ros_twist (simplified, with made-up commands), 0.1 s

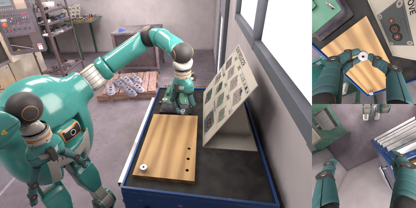R 367 -149 1073, 0 0 -100, 0 100 0, 126, tips 0 -75 146, 12 74 147, -12 74 147. L 475 333 1058, 0 -1 -100, 99 -17 0, 15, tips 0 17 145, 12 -16 146, -12 -15 147. Base. Camera 842 -281 1534, -54 66 -52, 80 59 -8

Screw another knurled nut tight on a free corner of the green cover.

right_twist: {linear: {x: 0.000, y: 0.000, z: 0.000}, angular: {x: 0.00, y: 0.00, z: 0.00}}
right_gripper: {position: 0.126}
right_thumb: {thumb_x: 0.000, thumb_y: 0.000, thumb_z: 0.000}
right_index: {index_x: 0.000, index_y: 0.000, index_z: 0.000}
right_middle: {middle_x: 0.000, middle_y: 0.000, middle_z: 0.000}
left_twist: {linear: {x: -0.120, y: 0.145, z: 0.032}, angular: {x: -0.02, y: -0.07, z: 1.61}}
left_gripper: {position: 0.001}
left_thumb: {thumb_x: 0.000, thumb_y: 0.000, thumb_z: 0.000}
left_index: {index_x: 0.000, index_y: 0.000, index_z: 0.000}
left_middle: {middle_x: 0.000, middle_y: 0.000, middle_z: 0.000}
cmd_vel: {linear: {x: 0.000, y: 0.000}, angular: {z: 0.00}}
